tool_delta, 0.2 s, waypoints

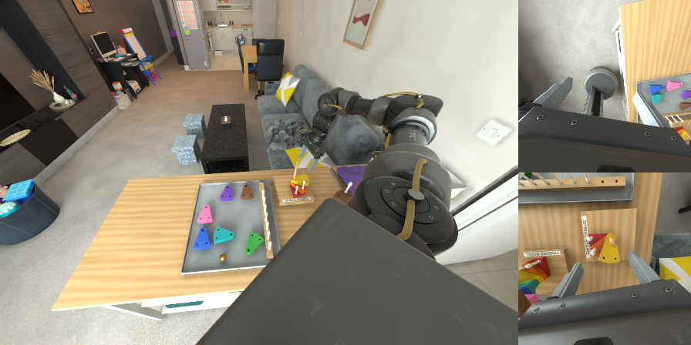R 220 534 607, -17 98 -5, -29 -1 96, 82. L -495 325 -10, 0 100 0, 32 0 95, 110. Base. Head -45 45. Camera 754, 0 71 71, 100 0 0

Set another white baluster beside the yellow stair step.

R520500466501500500460 L500500500 B500500500
